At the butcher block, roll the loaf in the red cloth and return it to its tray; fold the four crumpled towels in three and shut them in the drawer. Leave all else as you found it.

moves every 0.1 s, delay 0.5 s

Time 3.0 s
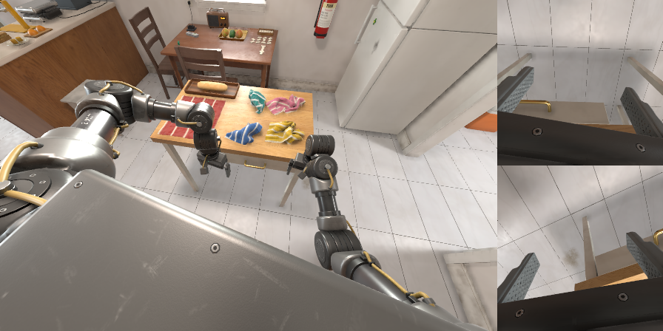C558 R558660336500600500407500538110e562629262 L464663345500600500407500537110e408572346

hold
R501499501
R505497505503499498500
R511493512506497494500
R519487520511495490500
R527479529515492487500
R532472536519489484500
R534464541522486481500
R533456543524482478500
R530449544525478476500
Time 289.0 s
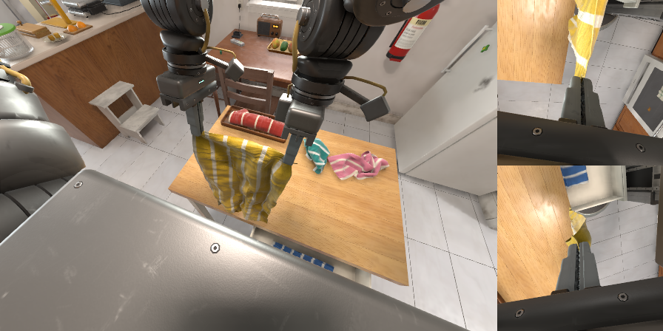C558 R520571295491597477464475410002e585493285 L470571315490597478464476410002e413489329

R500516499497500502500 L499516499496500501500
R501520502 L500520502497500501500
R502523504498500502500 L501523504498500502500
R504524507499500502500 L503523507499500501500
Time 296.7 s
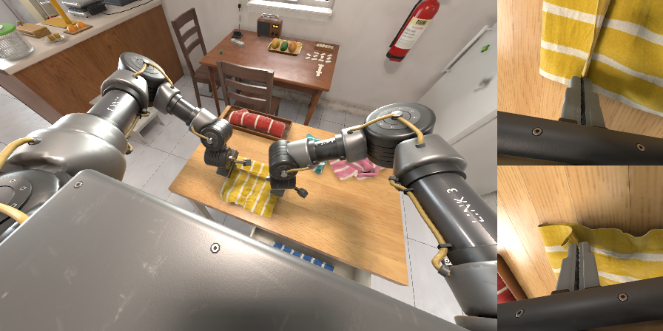C558 R533661329515591538466541415002e572562305 L483661349515591538466541415002e429562354

hold
hold
R501500500501500500510 L500500500500500500510
R501500500501500500507 L500500500500500500507
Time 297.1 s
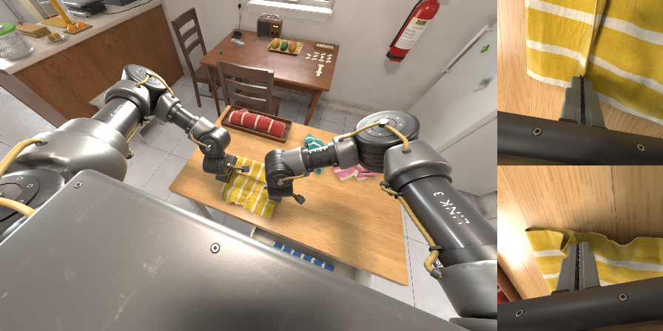C558 R532665326516590540466543416002e570566305 L482665346516590540466543416002e428568353

hold
hold
hold
hold
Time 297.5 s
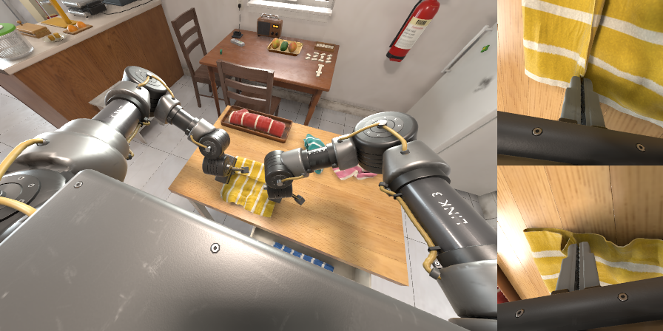C558 R532665326516590540466543416002e570566305 L482665346516590540466544417002e428568353

R500500500500500500508 L501499500500500500508
hold
hold
hold
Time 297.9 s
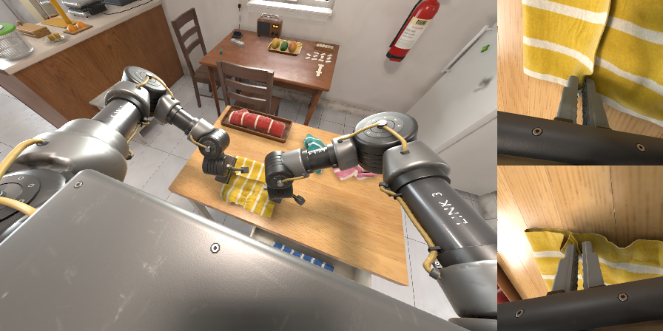C558 R533665326516590541466544417008e570566305 L482665346516590540466543417008e428568352

R500500499497500501500 L499500499498500501500
R500501498492500503500 L499501499492500503500
R500501498487500504500 L500501499488500505500
R500501499485500506500 L500501499485500506500
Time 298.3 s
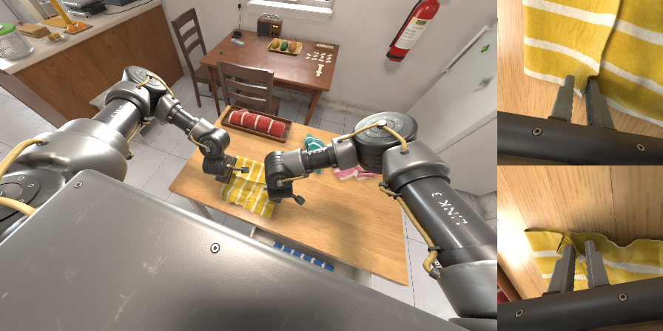C558 R533665326516590541466544417016e570566305 L482665346516590540466543417016e428568353

R500500500485500506500 L500501499485500506500
R499500499486500506500 L499500498485500506500
R498500497487500506500 L499500496487500505500
R498501494488500505500 L498500495488500504500
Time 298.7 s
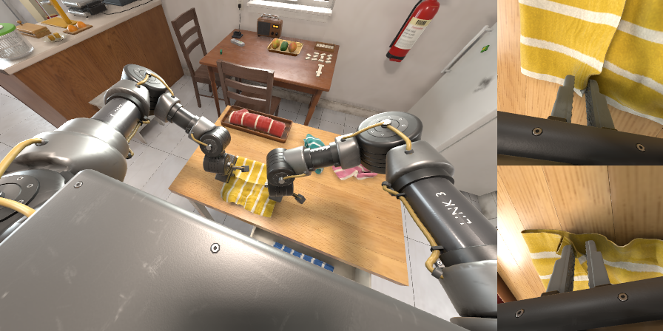C558 R533665326514593535466538414016e572566305 L482665346514593535465538414016e428567353

R497501492489500504500 L497501492489500504500
R496502489490500504500 L496501490490500504500
R495501488492500503500e500499500 L496501488492500503500
R495499487 L495500487
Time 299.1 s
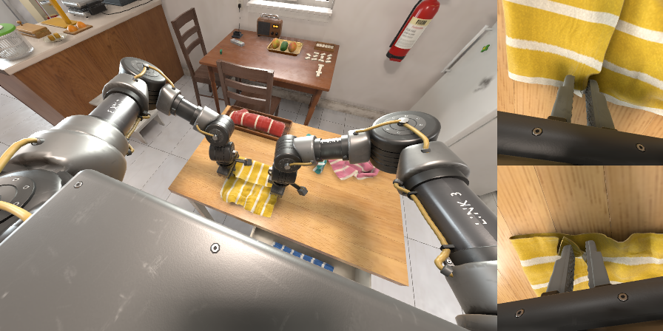C558 R532666325506599515463516408016e578565304 L482665345506599514463515408016e430563354

R494497486499500501503 L494498485499500501503
R494497483500500500500 L493497483
R494497482 L494497482
R493498482 L494497482
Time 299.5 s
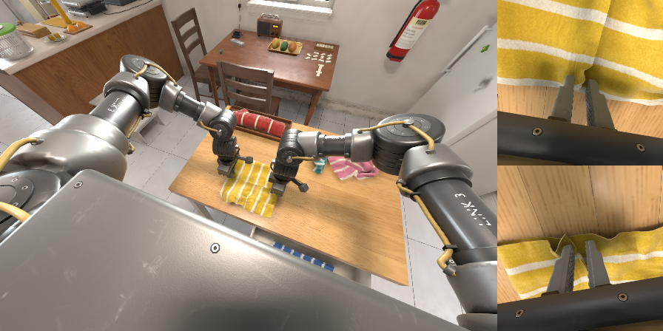C558 R531666322501600502463503407016e580566304 L481666342501600502463503407016e431562354

R492498483501500500504 L494497482500500500504
R492498482 L495497482501500499500e501499500
R492497481501500499503 L496498480501500499503
R491497481 L497498479
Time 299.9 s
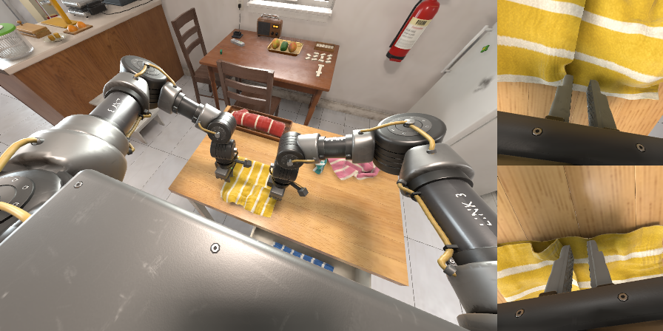C558 R529665316500600500463500407019e580565304 L478665337500600500463500407019e431563354

R490498481501500500500 L497498478501500500500
R490498481501500500500 L497498478
R490498480501500500505 L498498477501500500505
R489498479501500499500 L499498476
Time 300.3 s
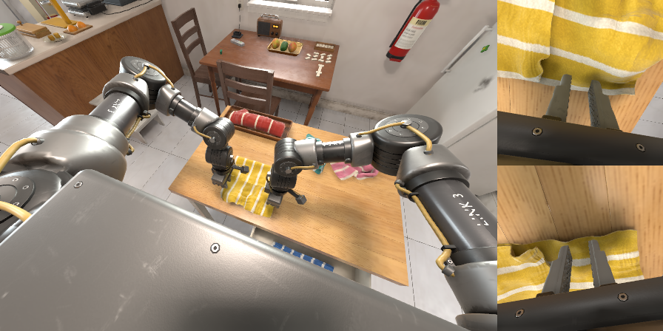C558 R526665310500600501463501407026e579566304 L476664330501600501463501407026e430563354

R492498483 L498498480501500500500
R495499490 L499499489
R499500497500500500500
hold
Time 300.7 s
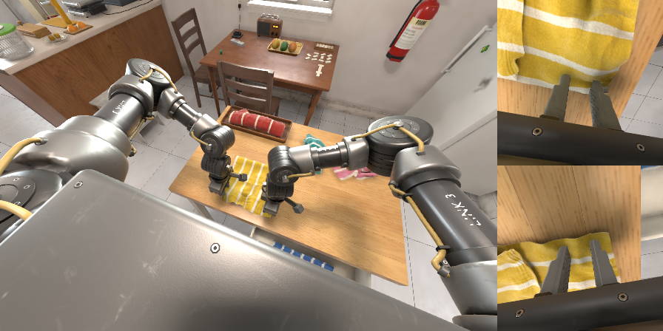C558 R522664302501600503463503407031e576567304 L475664321501600503463503407031e432564354

hold
hold
hold
R500499499 L500499499
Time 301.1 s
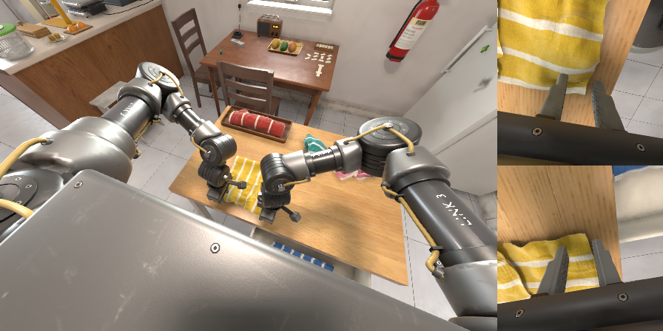C558 R519663297502600504463504407031e572568304 L475663315501600504463504407031e437567354

R500499499
L501499499
hold
hold
hold
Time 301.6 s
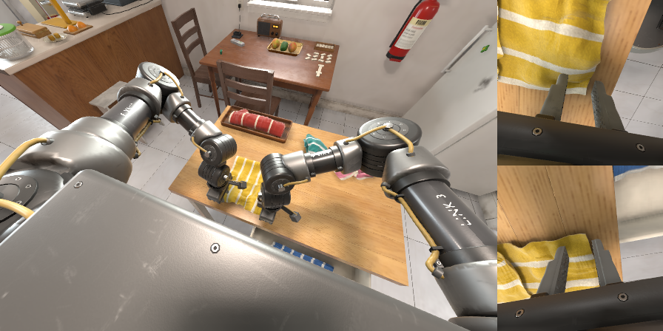C558 R519663297501600504463504407031e572569304 L475663315501600504463504407031e437567354

R500504500 L499504500
R500508500 L498509500
R500511500 L497511500
R500510500e497505499 L497510501
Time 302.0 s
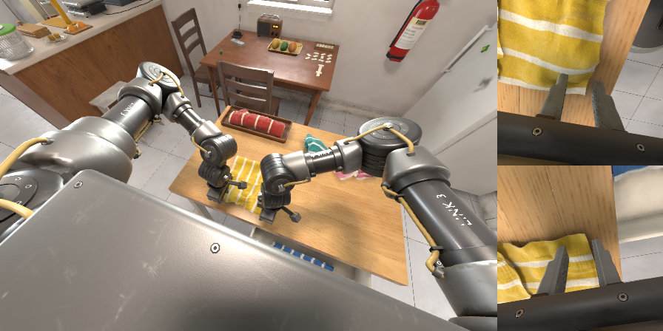C558 R519663297501600504463504407031e572568304 L475663315501600504463504407031e438566354

R500508500 L498508500
R500507500 L498507500
R500506500 L499506500
R501505500 L499505500
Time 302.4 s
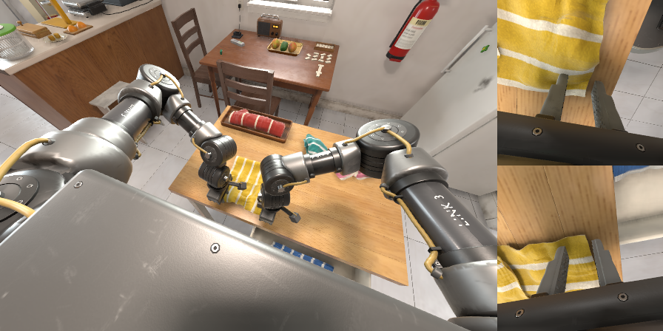C558 R519666297502600503463504407031e572570304 L474665315501600503463504407031e437569353

R500503500 L499504500
R500502500
hold
R500502500500500500495 L500502500500500500495
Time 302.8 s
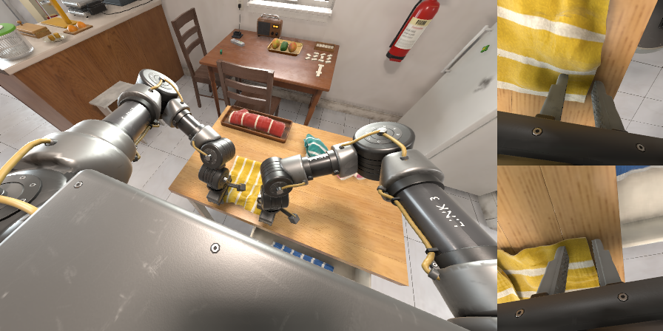C558 R519668297502600504463504407031e572571304 L474668315501600504463504407031e436570353

R501502501501500500500 L500501501501500499500
R501502502502500499492 L500501502502500499490
R501502503502500499500 L501501503
R502502505502500499494 L502501505502500499494
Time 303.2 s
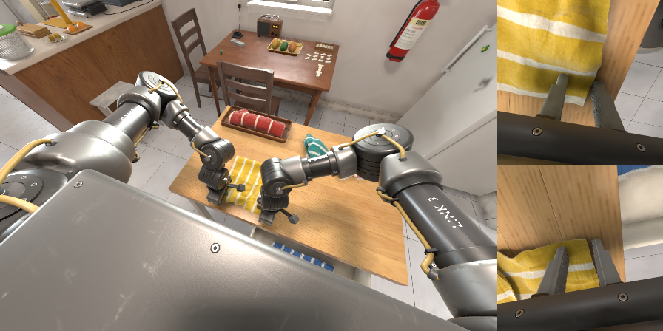C558 R519669297501600504463504407031e571572304 L473669315501600503463504407031e434572353

R502502506503500499500 L502501506503500499500
R503502506503500499494 L502501505503500499495
R503502506503500499500 L502501505503500499500
R503502505503500499497 L502501505503500499497
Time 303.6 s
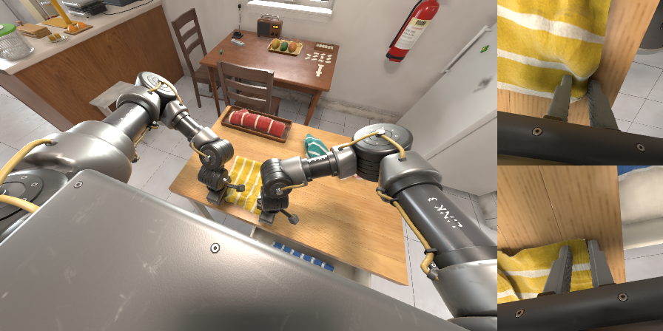C557 R519669297502600505463505407021e571572304 L473669316502600505463505407021e434572353

R503502505503500499500 L502502505503500499500
R502503504503500499500 L501502505503500499495
R502503504502500499500 L502502505503500499500
R502503505502500498500 L502502505
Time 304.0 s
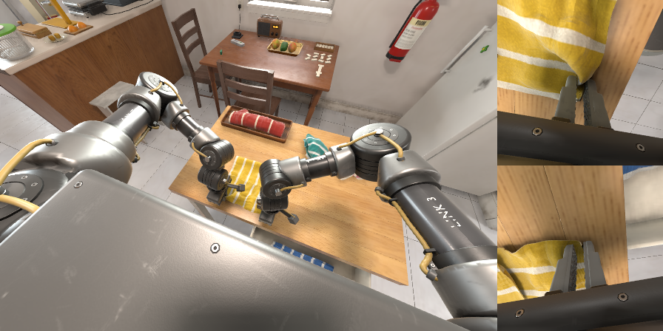C557 R520669299503600508463508407011e571572304 L474669317503600508463508408011e435572353

R502503505502500499500 L502502505502500499500
hold
hold
hold
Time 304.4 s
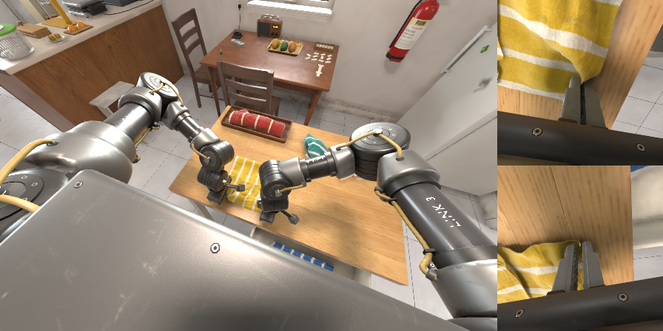C557 R520669300504599511463512408008e570572304 L474669318504599511463512408003e435572353

hold
R501503502 L501502502
R501503501
R500502500 L500501501
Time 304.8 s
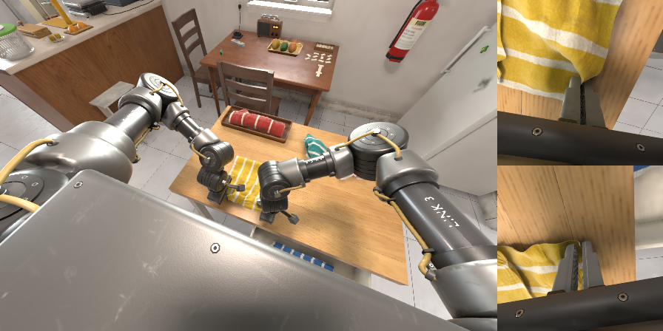C557 R521669301505599513463514408008e569572304 L475669319505599512463513408003e435573353

hold
R500501500 L500500501
R500500499 L500499500
R500499499499500500500 L500497500
R500497499 L500496500499500501500
R500495500498500500495 L500494500498500501500
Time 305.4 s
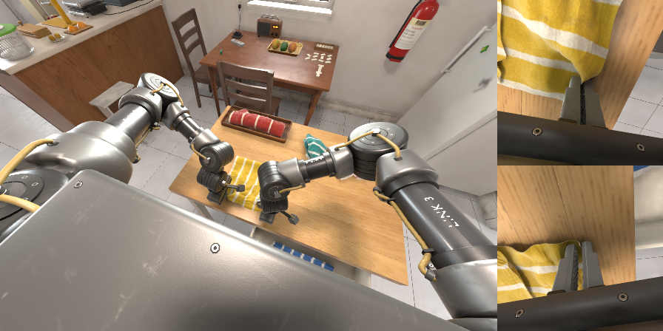C557 R521669300505599513463514408007e569572304 L474669318505599513463514408003e435573353

R500493500 L501493500498500501500e503490503
R501491501498500501500 L500491500498500501500
R501491500 L500491500
hold
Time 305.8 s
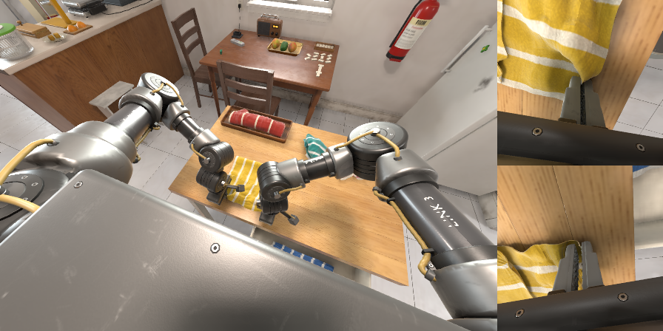C558 R520668300505599513463513408006e569571304 L474668318505599513463514408003e436572352

R500497500
L500500500
hold
hold
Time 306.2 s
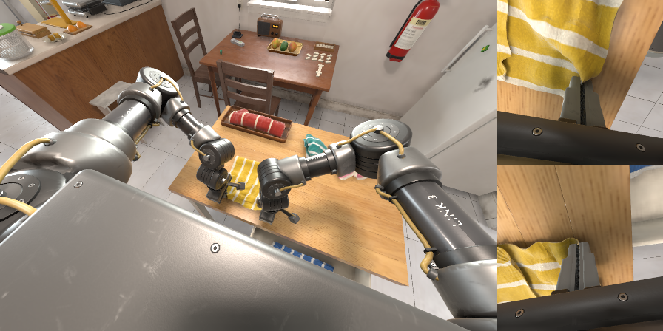C558 R520666300505599511463512408002e570569304 L474666318504599511463511408003e436569353

hold
R501493501499500501500 L501493502498500500500
R501485503498500501500 L502486505497500501500
R503480506497500501500 L503481508497500501500
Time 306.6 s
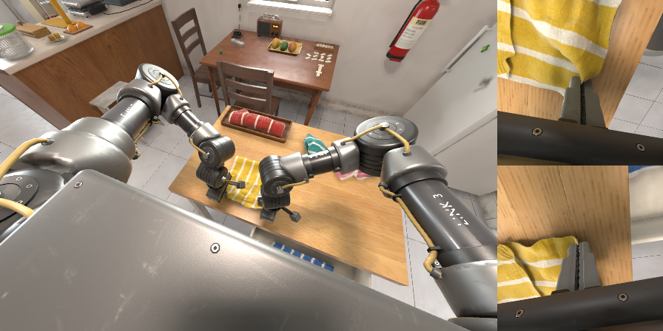C558 R521664300504599510463511408002e571568304 L474664318504599510463511408003e437567354

R504480508496500501500 L504482510497500502500
R506481510496500501500e511482501 L505484512497499501500
R506482512497500502500e511481501 L505486514496499501500
R507483515496500503500e515482500 L506487516495500502500
R508484518495500504500e520486498 L507487519494500502500
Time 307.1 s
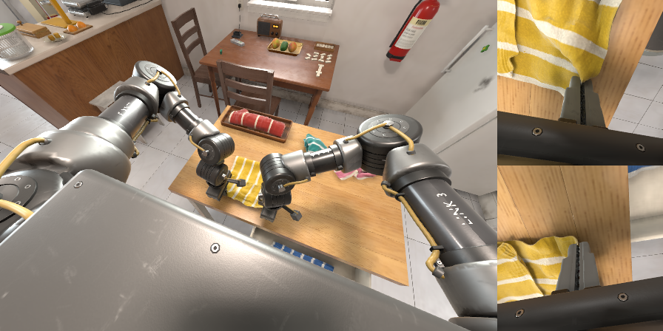C558 R521662300503600509463509408002e572566305 L475662319503600508463509408003e435565354

R511483524494500504500e520489497 L509487522494500503500
R513485527494500504500e520490496 L510489525494500503500
R514488528494500504500e517491496 L510492526494500503500
R514492529495500504500e511491498 L510494526493500502500
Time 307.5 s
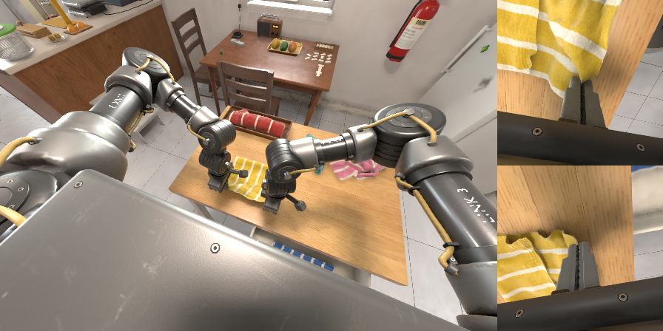C558 R523654304502600504463504407002e576560305 L476656324502600504463504407003e433558355

R513497528495500504500e507496499 L509498525494500502500
R512502528496500504500 L509501525494500502500
R512506527496500504500 L509505524495500502500
R512508527496500503500 L510506524495500502500
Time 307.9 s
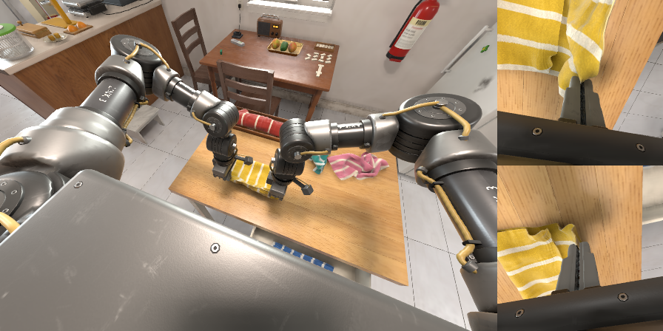C558 R527648312497600497463496407002e583555304 L480651332498600496463496407003e433552355

R511511524496500503500 L508509522495500503500
R509512522496500503500 L507509520494500503500
R508512519497500503500 L506510517495500502500
R507512517497500503500 L506510514496500501500
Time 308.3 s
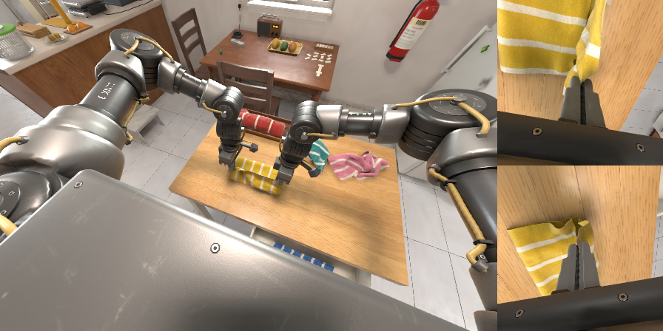C558 R532646323491599490464487408002e587553304 L483650341495599488463487408003e435550355

R507513514498500503500 L505511512496500501500
R506515512498500503500 L504511512496500502500
R505514511498501503500 L504511510496500502500
R504514510497501502500 L503511508497500502500
